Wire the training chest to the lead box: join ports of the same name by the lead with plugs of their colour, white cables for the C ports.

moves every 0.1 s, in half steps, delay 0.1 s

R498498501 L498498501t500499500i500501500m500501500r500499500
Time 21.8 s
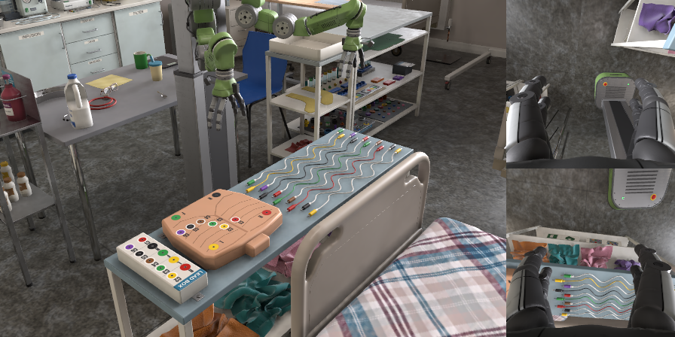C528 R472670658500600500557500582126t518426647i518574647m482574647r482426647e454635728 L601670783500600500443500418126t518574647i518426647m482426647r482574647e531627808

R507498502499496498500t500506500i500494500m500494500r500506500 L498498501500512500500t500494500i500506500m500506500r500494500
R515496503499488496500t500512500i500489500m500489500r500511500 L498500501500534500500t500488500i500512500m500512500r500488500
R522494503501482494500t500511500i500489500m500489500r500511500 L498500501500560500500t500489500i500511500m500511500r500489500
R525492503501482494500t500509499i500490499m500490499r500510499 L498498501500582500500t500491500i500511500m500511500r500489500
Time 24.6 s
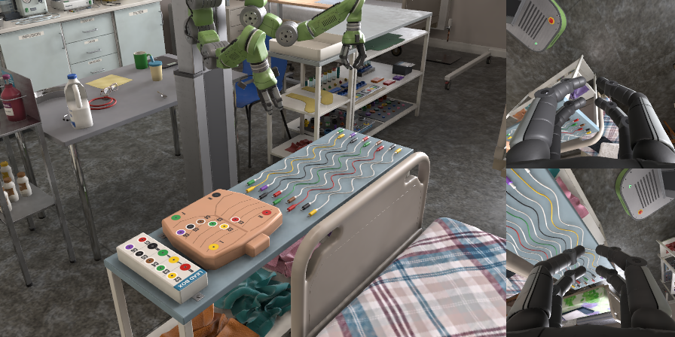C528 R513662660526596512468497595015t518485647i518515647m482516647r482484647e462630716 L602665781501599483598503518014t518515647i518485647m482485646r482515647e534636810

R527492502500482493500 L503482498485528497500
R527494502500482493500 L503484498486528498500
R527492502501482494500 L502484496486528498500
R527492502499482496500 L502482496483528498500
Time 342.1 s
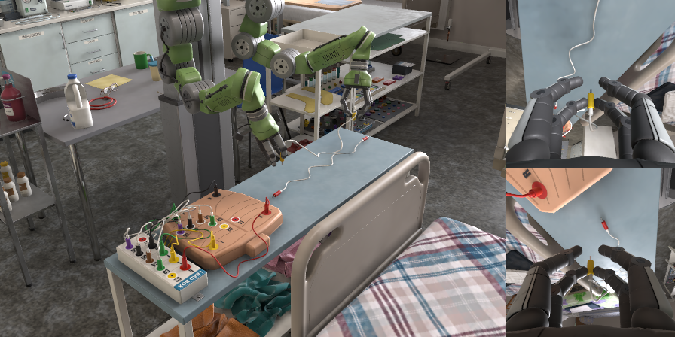C528 R506671579532594513463499593023t518481647i518520646m482510644r482488645e447641631 L577670655489594467595500469023t518519647i518481646m482490645r482512645e521640711

B494435501
B494434500
B494433500
B494433501
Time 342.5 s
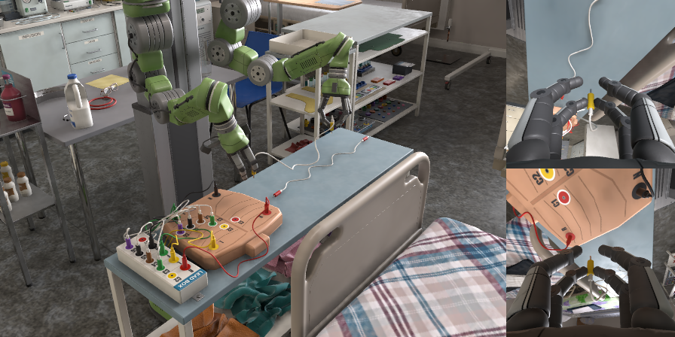C528 R484670560532594513463500593023t518481647i518520646m482510644r482488645e425641611 L555670636490594467595500469023t518519647i518481646m482490645r482512645e499640692

B494433501
B494434500
B494435500
B494436500
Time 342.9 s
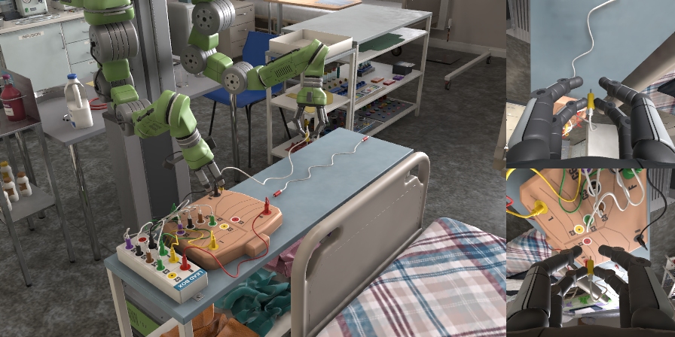C528 R465671542532594513462499593023t518481647i518520646m482510644r482488645e409641596 L536670619490594467595500470023t518519647i518481646m482490645r482512645e483640677

B494437501
B494440501
B495442500
B495446500
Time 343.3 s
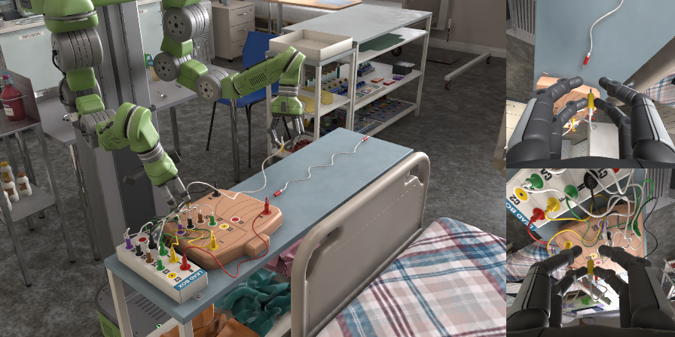C528 R445671524532594514462499593023t518481647i518520646m482510644r482488645e388641577 L516670601490594467595500470023t518519647i518481646m482490645r482512645e462640658

B495449500
B496453500
B496457500
B496461501
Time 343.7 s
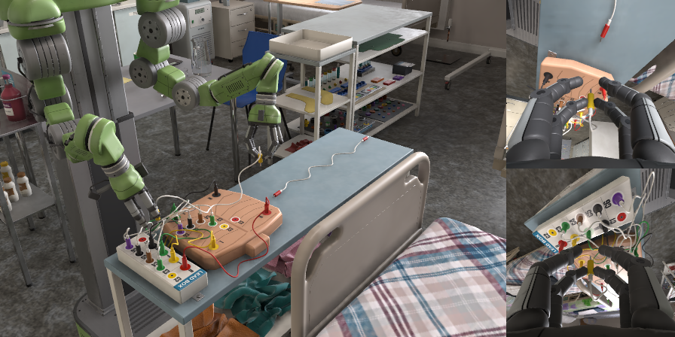C528 R426671507532594514462499593023t518481647i518520646m482510644r482488645e368641559 L497670584490594467595500470023t518519647i518481646m482490645r482512645e441640640

B497465501
B498471500
B498476500
B498481500
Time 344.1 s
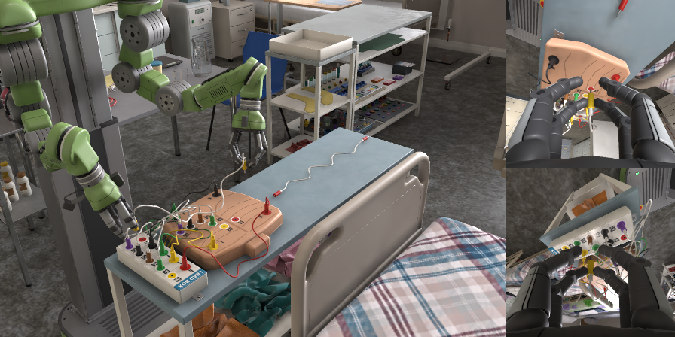C528 R416671498532594514462499593023t518481647i518520646m482510644r482488645e358641550 L487670575490594467595500470023t518519647i518481646m482490645r482512645e431640631

B499486500
B499492500
hold
hold
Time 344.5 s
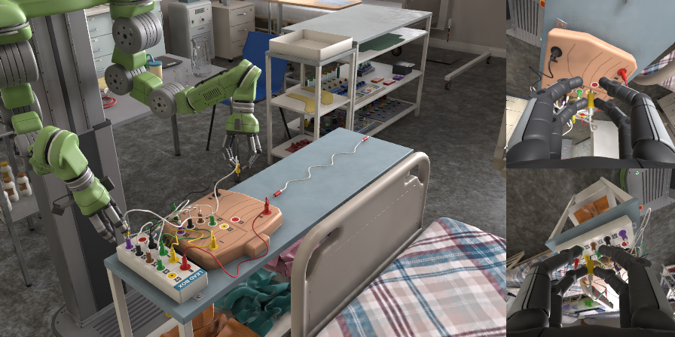C528 R413671496532594514462499593023t518481647i518520646m482510644r482488645e355641547 L484670573490594467595500470023t518519647i518481646m482490645r482512645e428640628

hold
hold
hold
hold
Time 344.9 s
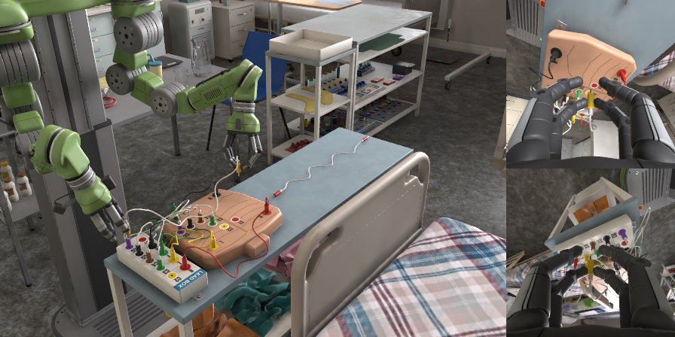C528 R414670496531594513462499593023t518481647i518520646m482510644r482488645e355641547 L485670573490594467595500470023t518519647i518481646m482490645r482512645e428640628

hold
hold
R522500516 L480500477500506500500
R547502525 L461500452500514500500
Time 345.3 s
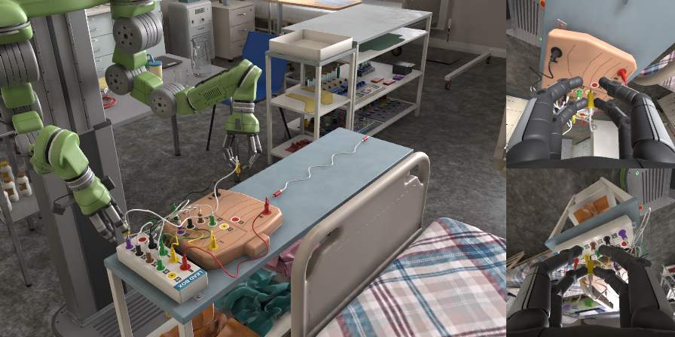C528 R416671497532594514462499593023t518481647i518520646m482510644r482488645e355641547 L483671571489594467595500468023t518519647i518481646m482490645r482512645e428640628

R563504507 L449500436500518500500
R572508483499502498500 L444500427500520500500
R571514461 L452502421500524500500
R561522451 L469510420498526501500
